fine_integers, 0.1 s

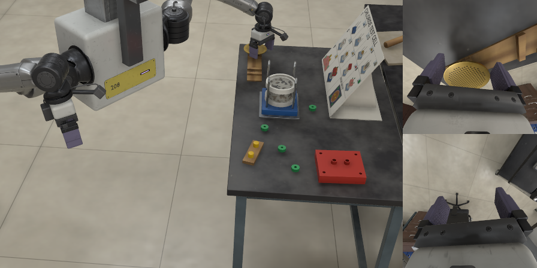R 334 -382 1180, 13 6 -99, 92 -37 10, 94. L 18 739 844, 0 -1 -100, 4 -100 1, 93. Base. Camera 1418 -962 2088, -57 55 -61, 69 72 0
33426,-38241,117986,25722,17419,2263,9400,1835,73909,84441,31346,635,71,9308,0,0,0

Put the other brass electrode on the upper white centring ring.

33427,-38224,117980,25723,17420,2264,9400,3267,73050,87242,31410,499,237,8500,-4,3,-1
